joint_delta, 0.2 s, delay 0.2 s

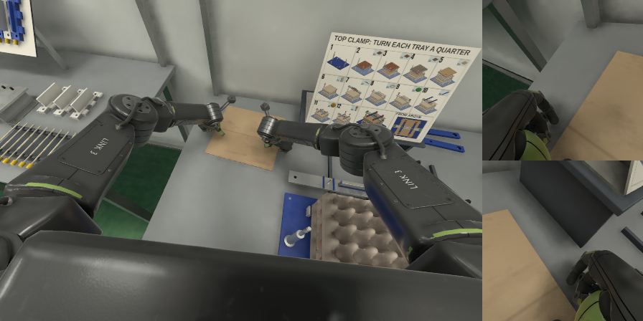R joints 67 4 -111 50 -126 70 -38, 580 -96 729, 15 21 -97, 31 -94 -15, 30, tips 16 16 107, 16 78 108, 6 44 75, -10 40 66, -21 39 60. L joints 72 12 -123 45 -116 44 -65, 636 174 731, 6 -25 -97, -66 -74 15, 29, tips 15 -17 107, 16 -78 107, 6 -44 74, -10 -40 66, -22 -39 60. Torso joints 459. Base. Camera 92 7 1411, 50 5 -86, 10 -99 0

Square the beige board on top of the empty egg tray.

R479478495451494480493499t500500500i501500500m500500500r500500501l500500500 L457487553447471499468500t500500500i500500500m500500500r500500500l500500500 T501 B500500500
